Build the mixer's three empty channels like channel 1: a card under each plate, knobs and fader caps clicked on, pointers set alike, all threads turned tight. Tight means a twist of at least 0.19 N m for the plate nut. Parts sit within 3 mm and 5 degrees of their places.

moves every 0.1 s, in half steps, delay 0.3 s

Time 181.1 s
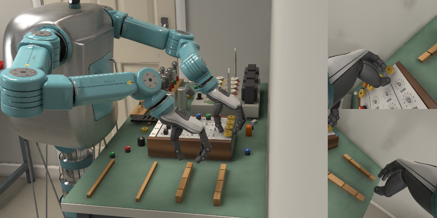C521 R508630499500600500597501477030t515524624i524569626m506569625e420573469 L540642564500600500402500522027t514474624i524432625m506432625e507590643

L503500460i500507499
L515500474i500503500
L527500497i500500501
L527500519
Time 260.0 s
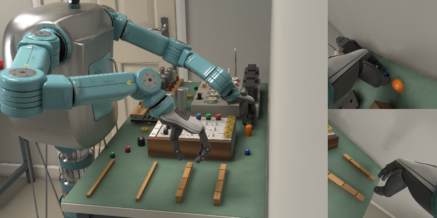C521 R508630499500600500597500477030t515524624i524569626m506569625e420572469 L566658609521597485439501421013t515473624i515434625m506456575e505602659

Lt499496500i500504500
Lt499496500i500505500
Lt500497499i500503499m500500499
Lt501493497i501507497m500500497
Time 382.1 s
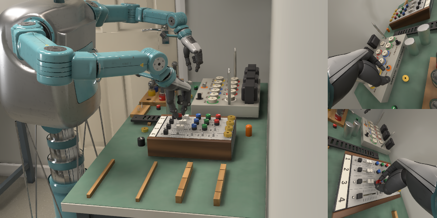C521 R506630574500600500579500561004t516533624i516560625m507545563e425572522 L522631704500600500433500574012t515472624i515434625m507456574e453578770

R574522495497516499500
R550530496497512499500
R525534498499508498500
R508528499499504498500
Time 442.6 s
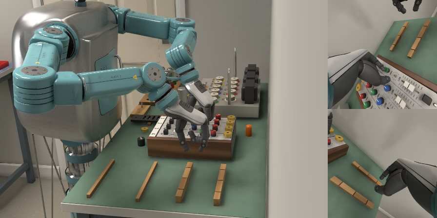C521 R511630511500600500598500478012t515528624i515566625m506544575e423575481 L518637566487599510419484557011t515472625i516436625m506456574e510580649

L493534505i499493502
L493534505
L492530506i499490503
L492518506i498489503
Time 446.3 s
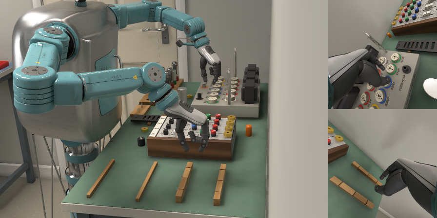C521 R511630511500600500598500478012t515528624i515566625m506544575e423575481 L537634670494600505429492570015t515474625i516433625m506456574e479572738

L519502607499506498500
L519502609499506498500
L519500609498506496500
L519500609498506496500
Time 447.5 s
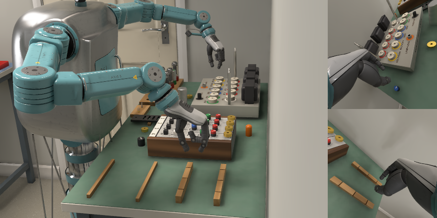C521 R511630511500600500598500478012t515528624i515566625m506544575e423575481 L549639737499600500437499578015t515474625i516433625m506456574e470572743

L500542506
L501522502
hold
hold
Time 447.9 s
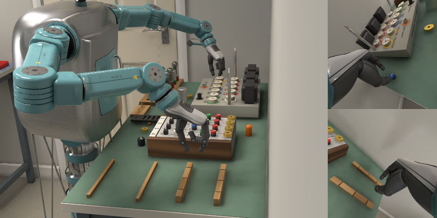C521 R511630511500600500598500478012t515528624i515566625m506544575e423575481 L550652744500600500439500579015t515474625i516433625m506456574e479578737

hold
L496510500
L491520499
L493524499
L498520501499500498500
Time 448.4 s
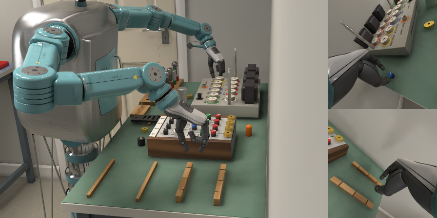C521 R511630511500600500598500478012t515528624i515566625m506544575e423575481 L551653744500600500439500579015t515474625i516433625m506456574e480580736

L500512500
hold
hold
hold
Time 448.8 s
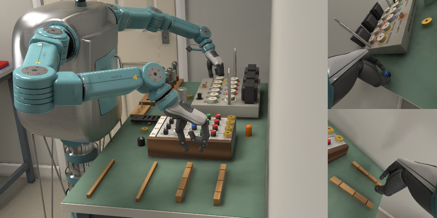C521 R511630511500600500598500478012t515528624i515566625m506544575e423575481 L549658744500600500439500579015t515474625i516433625m506456574e480581736

Lt500494500i500503501
hold
Lt500494500i500504500
Lt500495500i500507500
Lt500495500
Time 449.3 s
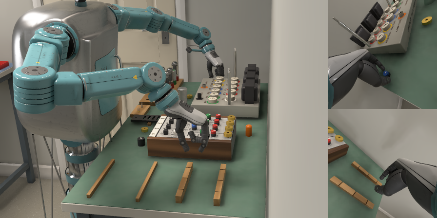C521 R511630511500600500598500478012t515528624i515566625m506544575e423575481 L550658744500600500439500579014t515473625i516433625m506456574e480582736

Lt500495500i501506500
Lt500496498i500504498
Lt500492497i501508497m500501498
Lt501488495i502512495m500500497
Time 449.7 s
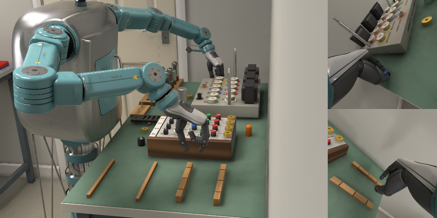C521 R511630511500600500598500478012t515528624i515566625m506544575e423575481 L550658744500600500439500579005t515467625i515438626m506456574e480582736

hold
Lt502487496i502512496m500500497
Lm500500497
Lt501488497m500500497
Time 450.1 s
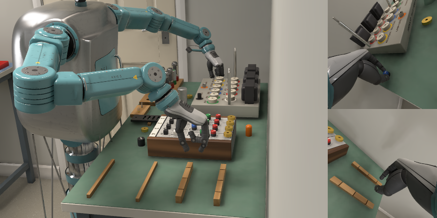C521 R511630511500600500598500478012t515528624i515566625m506544575e423575481 L550658744500600500439500579003t515466624i516440625m506456572e480582736

hold
Lm500500497
L500490500
L500472500
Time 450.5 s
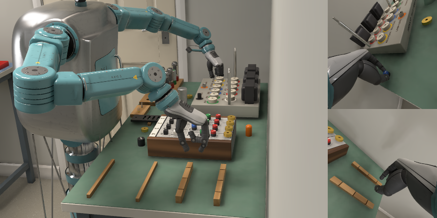C521 R511630511500600500598500478012t515528624i515566625m506544575e423575481 L550658744500600500439500579003t515466624i516440625m506456569e480582736

L500448500t502488496m500500497
L500426500
L500412500
L500404500
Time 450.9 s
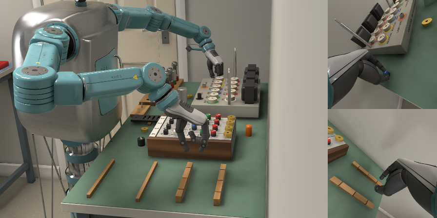C521 R511630511500600500598500478012t515528624i515566625m506544575e423575481 L550656744500600500439500579003t515466624i516440625m506456566e479580737

L500408500
L500418500
L500432500
L500446500
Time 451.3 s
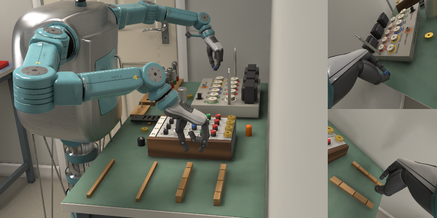C521 R511630511500600500598500478012t515528624i515566625m506544575e423575481 L550638744501600500439500579003t516466624i516440625m506456564e473573741

L499466498
L500486500
L500498500
hold
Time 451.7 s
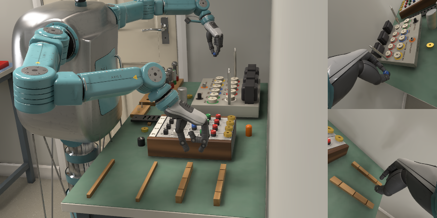C521 R511630511500600500598500478012t515528624i515566625m506544575e423575481 L550623744501600500439500579003t516466624i516440625m506456563e471570742

hold
B498498500
B493492500
B487483500
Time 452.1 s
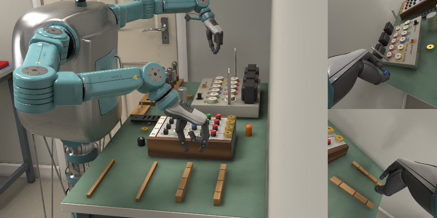C521 R511630511500600500598500478012t515528624i515566625m506544575e423575481 L550621744500600500439500579003t516466624i516440625m506456563e471569743

L497496497 B480473500
B474465499
B469458499
B466453499
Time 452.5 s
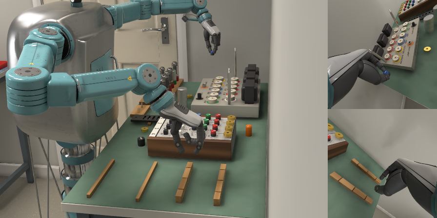C521 R506630507500600500598500478012t515528624i515566625m506544575e419575478 L545621740500600500439500579003t516466624i516440625m506456563e467569740

B463450500
B462449500
B462449499
B463451499
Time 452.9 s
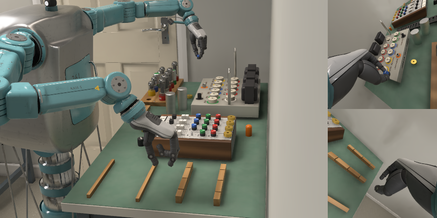C521 R488630491500600500598500478012t515528624i515566625m506544575e402575464 L527621724500600500439500580003t516466624i516440625m506456563e451569725

B466454500
B470459500
B475466499
B480473499
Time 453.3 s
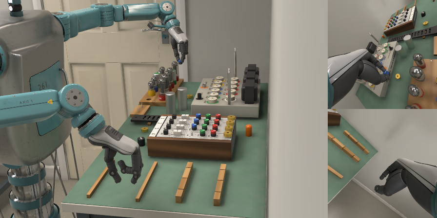C521 R466630473500600500597500478012t515528624i515566625m506544575e381575445 L506621705500600500439500580003t516466624i516440625m506456563e430569706

B486482500
B493491500
hold
hold
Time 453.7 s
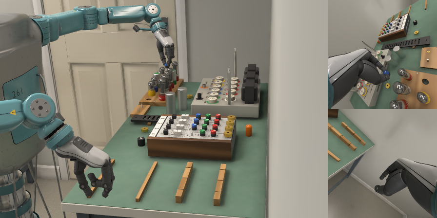C521 R453630461500600500597500478012t515528624i515566625m506544575e366575432 L493621693501600500440500580003t516466624i516440625m506456563e415569693

hold
hold
hold
hold
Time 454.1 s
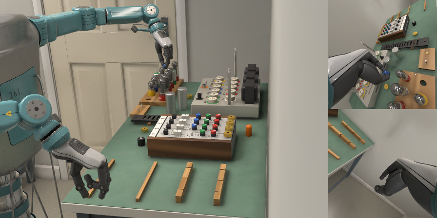C521 R452631460500600500597500478012t515528624i515566625m506544575e363575431 L492621693500600500440500580003t516466624i516440625m506456563e413569692

L502498499
L501484491500496500500
L503474477500488500500
L508482447500476500500
L515496416500464500500
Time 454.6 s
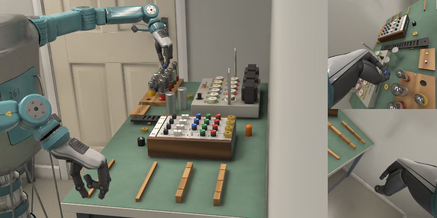C521 R452630460500600500597500477012t515528624i515566625m506544575e363575431 L492620692500600500439500580003t516466624i516440625m506456563e413569692

L517506400500458500500
L518510393500456500500
L519514390498456501500
L518514388497454499500
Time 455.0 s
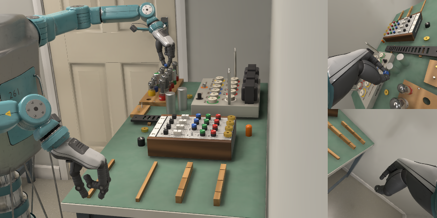C521 R452630460500600500597500477012t515528624i515566625m506544575e363575431 L494618679500600501424500566003t516466624i516440625m506456563e408568694

L518514388497454499500
L519514390499454498500
L520516392500454500500
L521516394500452500500e577508457
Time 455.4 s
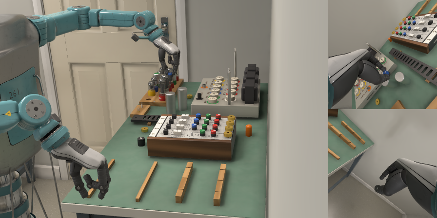C521 R452630460500600500597500477012t515528624i515566625m506544575e363575431 L498620655500600501407500538003t516466624i516440625m506456563e409569694

L521514394499452498500e586508442
L520512392499454498500e590508430
L517514391498454501500e592512414
L520514392500454500500e588514400
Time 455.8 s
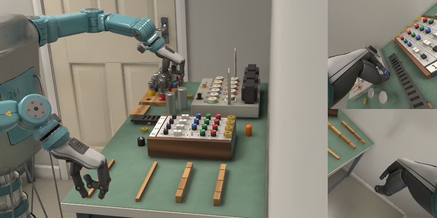C521 R452630460500600500597500477012t515528624i515566625m506544575e363575431 L502624632500600501400500505003t516466624i516440625m506456563e423571686

L520514392500454500500e581514388
L517516391500454500500e570516377
L517516391499454498500e559516367
L519516390499456498500e545516360
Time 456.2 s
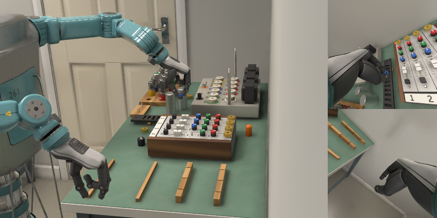C521 R452630460500600500597500477012t515528624i515566625m506544575e363575431 L505627609500600500404500472003t516466624i516440625m506456563e442573668

L518516393500456500500e531514355
L517516395500458500500
L514518410500464500500
L512520426499470498500
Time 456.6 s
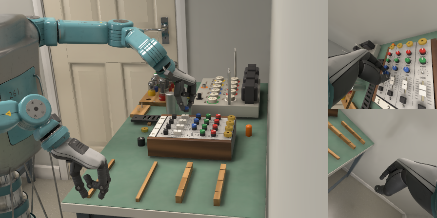C521 R452630460500600500597500477012t515528624i515566625m506544575e363575431 L509630586500600500419500441003t516466624i516440625m506456563e454577640

L508522451499478498500
L504524472499486498500
L504516490
L501506497500498500500
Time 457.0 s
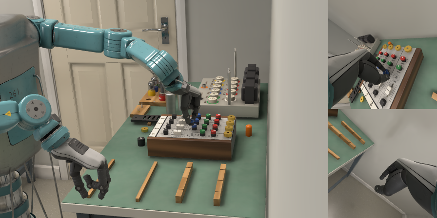C521 R452630460500600500597500477012t515528624i515566625m506544575e363575431 L512634568499600500437500423003t516466624i516440625m506456563e455579611

hold
hold
hold
hold
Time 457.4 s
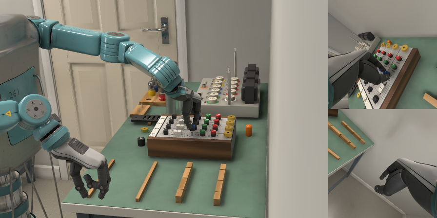C521 R452630460500600500597500478012t515528624i515566625m506544575e363575431 L512637565500600500441500420003t516466624i516440625m506456563e453581603

L503500501
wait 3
L500502500500498500500
L497506499500496500500
L497508499
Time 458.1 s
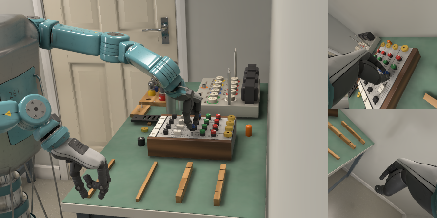C521 R452630460500600500597500477012t515528624i515566625m506544575e363575431 L513637565500600500441500420003t516466624i516440625m506456563e453581603

L497508499
L500508500
L500510500
L500510500
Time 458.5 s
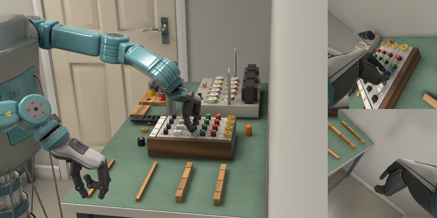C521 R452630460500600500597500477012t515528624i515566625m506544575e363575431 L512638565500600500442500419003t516466624i516440625m506456563e453581602

L500510500
L500506500
hold
hold
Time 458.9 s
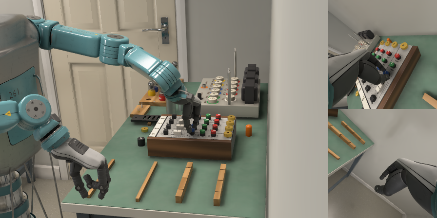C521 R452630460500600500597500477012t515528624i515566625m506544575e363575431 L512640565500600500442500419003t516466624i516440625m506456563e453582602

L500502500t501494498i501506498
Lt499500500i500501500
Lt500501500i500499500
Lt500501500i500498500
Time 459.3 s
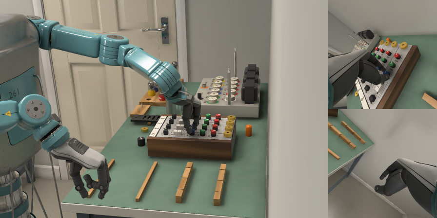C521 R452630460500600500597500477012t515528624i515566625m506544575e363575431 L512641565500600500442500419003t516466624i516440625m506456563e452583602

Lt501502500i500498500
Lt501503500i500497500
Lt500503500i500497500
Lt500503500m500500502
Lm500501507
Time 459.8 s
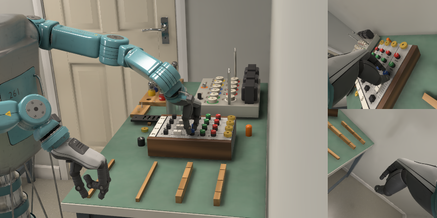C521 R452630460500600500597500477012t515528624i515566625m506544575e363575431 L512641565500600500442500419007t516468624i516437626m506456563e452583602

Lt499501500i499500500m500502507
Lm500500506
Lm500499505
hold
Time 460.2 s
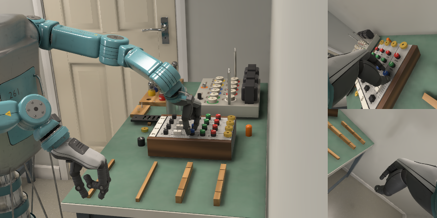C521 R452630460500600500597500477012t515528624i515566625m506544575e363575431 L512641565500600500442500419011t516472624i516434626m506457568e452583602

hold
L500482500
L500466500
L498468494493500505500
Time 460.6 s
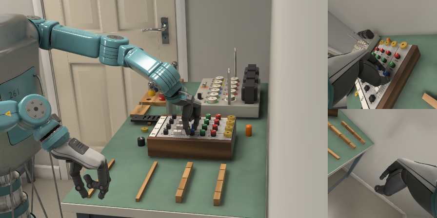C521 R452630460500600500597500477012t515528624i515566625m506544575e363575431 L512641565500600500442500419012t515472624i515434626m506456574e452583602

L492484490485500511500
L488496488479500513500
L491500489481500512500
L494504492489500509500
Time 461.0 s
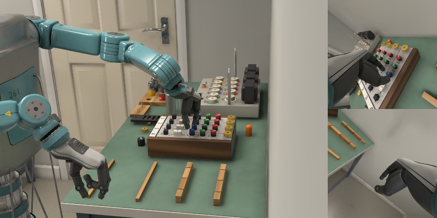C521 R452630460500600500597500477012t515528624i515566625m506544575e363575431 L511635564497600497442496419012t515472624i515434626m506456574e453581603

L497508499
L500510500
L500508500
L500508500
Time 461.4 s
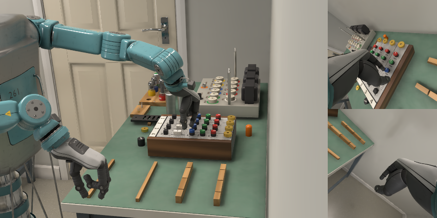C521 R452630460500600500597500477012t515528624i515566625m506544575e363575431 L509636562490598486443482420012t515472624i515434626m506456574e454581606

L500510500
L500514500i500499500
L500518500e500502500
L499524498
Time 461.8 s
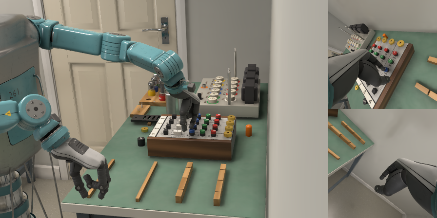C521 R452630460500600500597500477012t515528624i515566625m506544575e363575431 L509637562490598486443483420011t515472624i515435625m506456574e454582605

L498528496i500496501
L498530496
L496534495i499493502
L496534495i499491503
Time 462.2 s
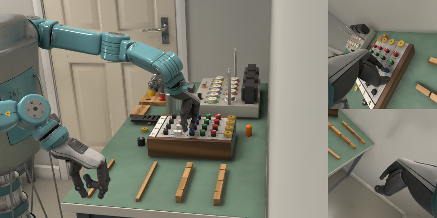C521 R451630460500600500597500478012t515528624i515566625m506544575e363575431 L510638563491599486443484419010t515472624i516438624m506456574e454581605

L495530493i499490504
L495518493i499488504
L495504493i499487504
L498492496i499488503
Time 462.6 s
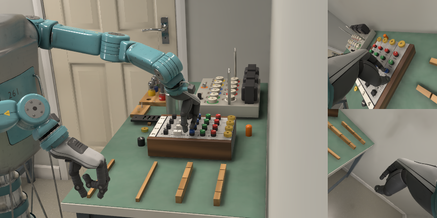C521 R451630460501600500597499478012t515528624i515566625m506544575e363575431 L510638563492599487443485419009t515472625i516440623m506456574e454582605

L499484498i499489502
L500480500
L498478501i500504499
Li500508498
